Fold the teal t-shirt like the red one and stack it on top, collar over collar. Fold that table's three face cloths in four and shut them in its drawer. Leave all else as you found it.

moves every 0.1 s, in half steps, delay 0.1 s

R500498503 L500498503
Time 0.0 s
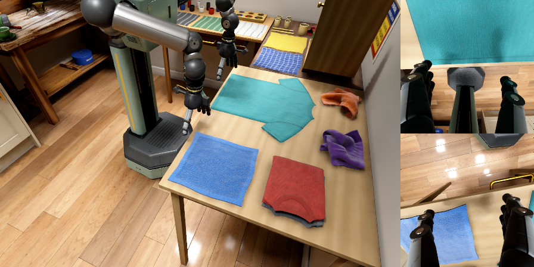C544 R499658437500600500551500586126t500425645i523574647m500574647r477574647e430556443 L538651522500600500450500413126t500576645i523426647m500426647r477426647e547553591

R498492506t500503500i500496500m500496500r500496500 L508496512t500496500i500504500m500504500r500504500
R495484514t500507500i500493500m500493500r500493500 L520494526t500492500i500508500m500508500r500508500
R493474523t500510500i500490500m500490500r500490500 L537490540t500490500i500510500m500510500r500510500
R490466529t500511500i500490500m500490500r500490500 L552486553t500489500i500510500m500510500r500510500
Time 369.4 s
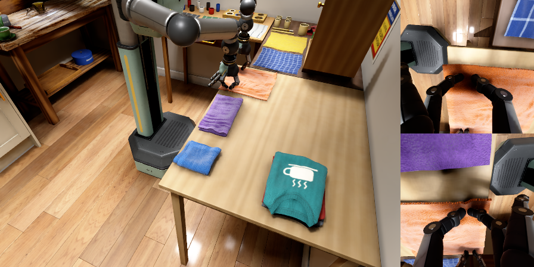C544 R540669513507598516408501538001t500488643i523592638m500507644r477594636e489574450 L561668562500600500591500459012t500516644i523397629m500486647r477397629e569566628

R475502513t500500501i500504497m500502502r500497502 L474500511
R483502507500502500500i500505496m500503502r500501499 L485500506
Ri500507495 L493500503t500499501
Ri500507495r500505496
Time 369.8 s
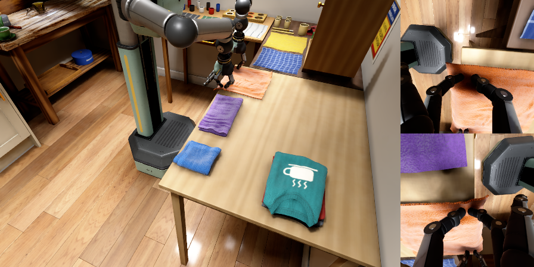C544 R535668515507598516408501540003t500488644i523592638m500509645r477590639e487574449 L556668564500600500592500460012t500516644i523397629m500486646r477397629e569566629

Ri500506495r500505496
Ri500505496r500505496
Rr500504497
Ri500501499r500503497
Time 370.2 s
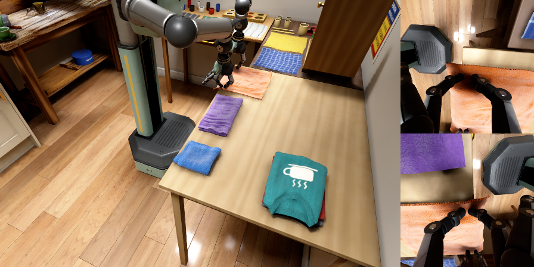C544 R535668515508598516409501540003t500488644i523597634m500509645r477595635e487574449 L556668564500600500592500460012t500516645i523397629m500486646r477397629e569566629

R498502501t500499500i500501499m500503501r500503498 Lt500501500m500497501
R498496501496500502500t500494501m500508502r500503498 L498494501499500498500t500506500m500493501
R498488501494500501500t500484501i500503498m500518502r500503498 L498486501498500496500t500511499m500489500
R497480503488498498500t500478501i500503498m500523501r500502498 L500478500496500495500t500514499m500489499
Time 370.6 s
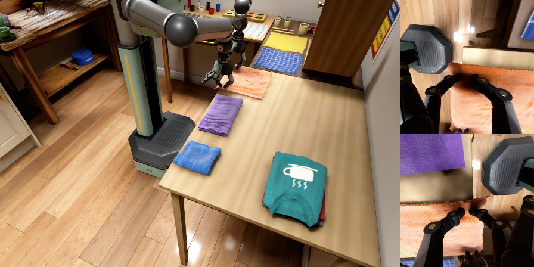C544 R534668515507599514409501540009t500486645i523600631m500513646r477601631e488574449 L556668564501600500592499460018t500518645i523397629m500482647r477397629e569566629

R497472503486500497500t500481500r500502498 L499474503495500493500t500513499m500490499
R498470505481500497500e534456533 L500474504494500492500t500511500m500490500
R495476504479500496500m500505500e536444539 L499476503493500490500t500508500m500492500
R491484504482500488500e527462532 L493484505491500484500
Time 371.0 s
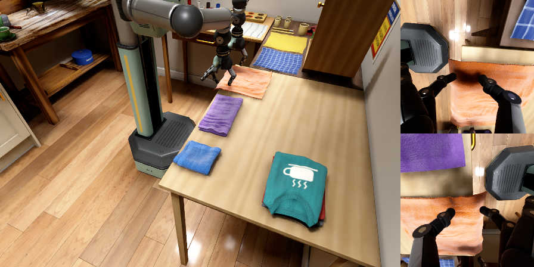C544 R534663516509600503408507539049t500466645i523602629m500533647r477602629e493568453 L556662564506600496592493460044t500531645i523397629m500470646r477397629e568563632

R485494505486500482500e515472520 L489494509489500479500
R476500504490500478500e510474518 L481500512489500479500
R470502506492500477500e507482512 L477500517489498479500
R471498508493500479500 L475498517489498479500
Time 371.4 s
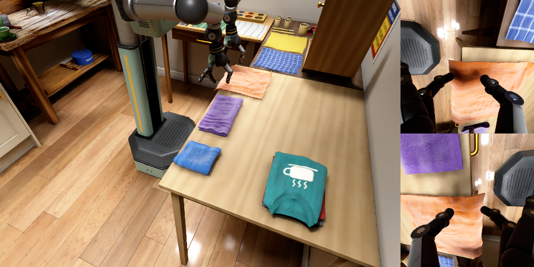C544 R531662516523597493411524538052t500465645i523602629m500534647r477603629e497560459 L554661566521597488589476462051t500535645i523397629m500466646r477397629e568562634

R471500508493500479500 L472500516489500481500
R473500507494500476500e526488535 L474502516489500481500e500490470
R475502507491500475500e539474555 L478502514489500479500e500486450
R481506506491500475500e549476577 L484506509488500477500e507532462
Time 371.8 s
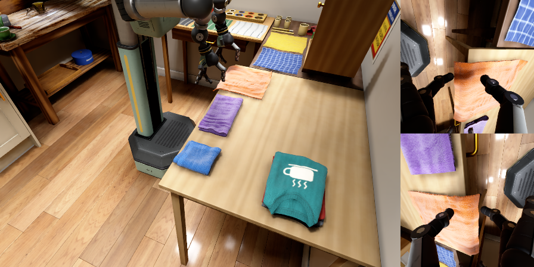C544 R525662518539591488416541537052t500464645i523602629m500534647r477603629e501558464 L549662570536591480584459465051t500535645i523397629m500466646r477397629e568562631

R486514504492502477500e553488588 L491512504490500482500e508576479
R492522501493502479500e554504594 L494522502490500482500e501554452
R494526501494500481500e548518597 L490530502489500481500e492502390
R493528499493500483500e545530598 L485532500490500482500e470470334
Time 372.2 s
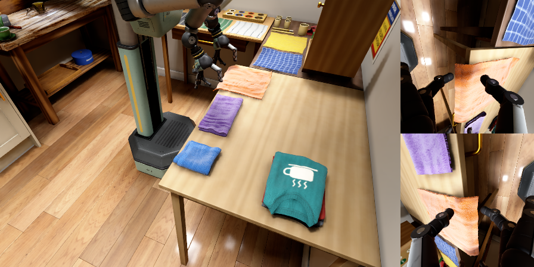C544 R524665518554583483425556534052t500464645i523602629m500534647r477603629e512555482 L548665571548583473577445469051t500535645i523397629m500466646r477397629e569571622

R495526498495500485500e537534601 L491526500491500484500e444462320
R504520498498500490500e518530551 L504518500495498489500e457472390
R512516497e500526480 L514514496e490482487
R519512494e489514444 L519510494e516488543
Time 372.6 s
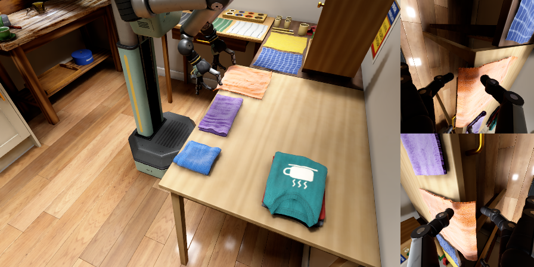C544 R524670518561577481430563532052t500464645i523602629m500534647r477603629e519562501 L548670570556577468571436472051t500535645i523397629m500466646r477397629e560565590

R523506492500500500500 L522506490500500500500e524488566
R524500490 L521500489e526492574
R522496490 L519494489e523494577
R517488493 L514486492e517494565
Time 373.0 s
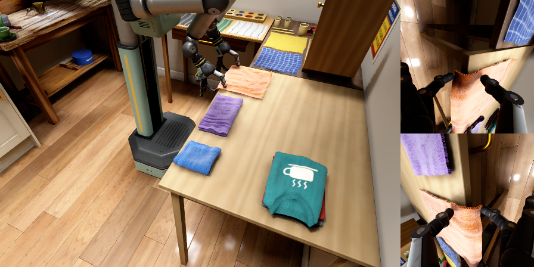C544 R530672516561577481430563532052t500464645i523602629m500534647r477603629e517562491 L554672568556577469572436472051t500535645i523397629m500466646r477397629e564563600

R507480497 L508480494e510492548
R502478499 L501478497e506496534
R500482500 L497482499e505500526
Le504504514
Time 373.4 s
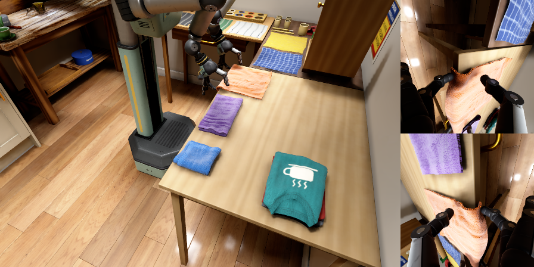C544 R532668515561577481430563532052t500464645i523602629m500534647r477603629e514558486 L556668567556577469572436472051t500535645i523397629m500466646r477397629e566561610

hold
L498498501
R496498502
hold
